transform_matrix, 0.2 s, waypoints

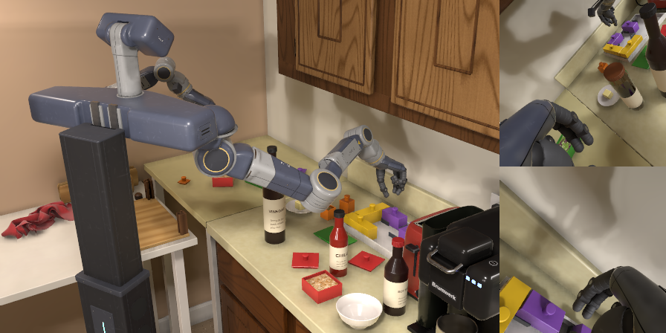R 641 -489 139, -5 -15 -99, 84 -54 4, 22, tips 15 29 125, 24 66 125, 6 66 125, -10 40 66, -21 39 59. L 462 96 325, -1 1 -100, -68 74 1, 22, tips 15 -28 125, 24 -66 125, 7 -65 126, -10 -40 66, -22 -39 60. Base. Camera -1030 -1031 971, 77 50 -39, 52 -85 -5
right matrix: 0.541 0.840 -0.046 0.641 0.828 -0.541 -0.145 -0.489 -0.147 0.041 -0.988 0.139; gripper: 0.022; thumb: 0.015 0.029 0.125; index: 0.024 0.066 0.125; middle: 0.006 0.066 0.125; ring: -0.010 0.040 0.066; little: -0.021 0.039 0.059
left matrix: -0.737 -0.676 -0.007 0.462 -0.676 0.736 0.008 0.096 -0.001 0.010 -1.000 0.325; gripper: 0.022; thumb: 0.015 -0.028 0.125; index: 0.024 -0.066 0.125; middle: 0.007 -0.065 0.126; ring: -0.010 -0.040 0.066; little: -0.022 -0.039 0.060
base: 0.000 0.000 0.000

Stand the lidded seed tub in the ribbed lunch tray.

right matrix: 0.528 0.849 -0.029 0.658 0.843 -0.528 -0.105 -0.442 -0.105 0.031 -0.994 0.142
left matrix: -0.736 -0.676 -0.007 0.461 -0.676 0.736 0.007 0.096 0.000 0.009 -1.000 0.325; thumb: 0.014 -0.028 0.125; index: 0.024 -0.065 0.125; ring: -0.010 -0.041 0.065; little: -0.021 -0.039 0.060
